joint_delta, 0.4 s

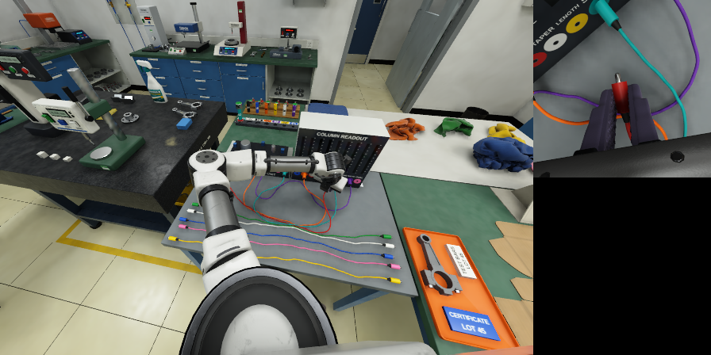R joints -25 88 99 113 -65 -67 -52, 695 -301 97, 31 -28 -91, -67 -75 0, 14. Torso joints 688. Base. Camera 249 -6 678, 67 -5 -74, -8 -100 0

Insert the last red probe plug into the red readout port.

R478478511447547472402486 T502 B500500500
